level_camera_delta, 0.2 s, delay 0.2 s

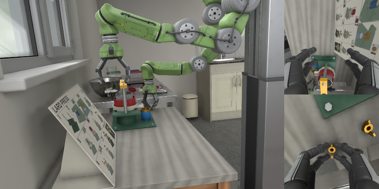R 29 375 1368, 0 100 0, -96 0 27, 11, tips 18 -14 146, 18 13 146, -18 13 147, -18 -13 147. L -123 121 885, 0 100 0, -99 0 -10, 80, tips 18 48 146, 18 -48 146, -18 -48 147, -18 48 147. Base. Camera 399, -2 21 98, 100 7 0

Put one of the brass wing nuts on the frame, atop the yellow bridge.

R500502500500500500489t500506500i500494500m500492500r500508500 L500500500500500500501t500500500i500499500m500499500r500501500 B500500500
